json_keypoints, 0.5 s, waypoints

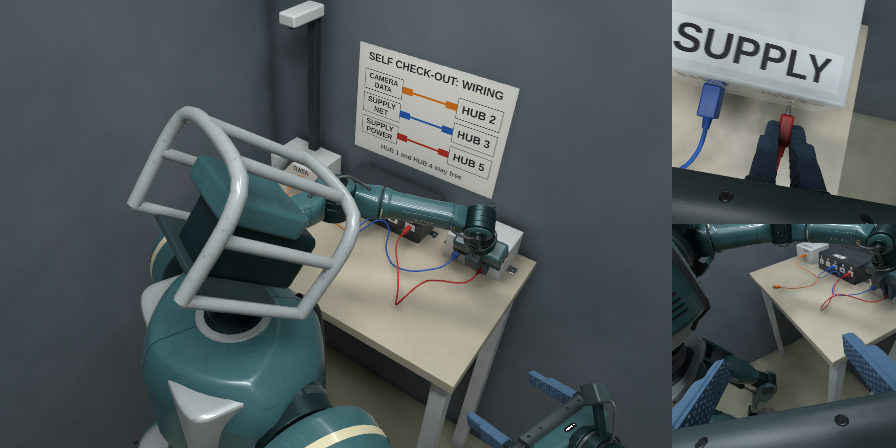R 338 -226 1126, -3 92 -38, 100 6 5, 110. L 668 154 915, 39 16 -91, 42 -91 1, 12. Base. Camera -104 -486 1808, 39 67 -64, 87 -49 3
{"right": {"points": [342.5, -336.9, 1171.8, 273.5, -229.7, 1123.1, 403.1, -222.2, 1129.3]}, "left": {"points": [622.1, 134.3, 1023.9, 675.0, 139.5, 915.1, 661.8, 168.5, 914.7]}, "base": [0.0, 0.0, 0.000]}

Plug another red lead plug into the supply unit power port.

{"right": {"points": [342.4, -336.9, 1171.9, 273.4, -229.7, 1123.1, 403.1, -222.2, 1129.3]}, "left": {"points": [628.4, 137.7, 1021.7, 679.5, 148.5, 913.2, 671.2, 166.7, 913.0]}}
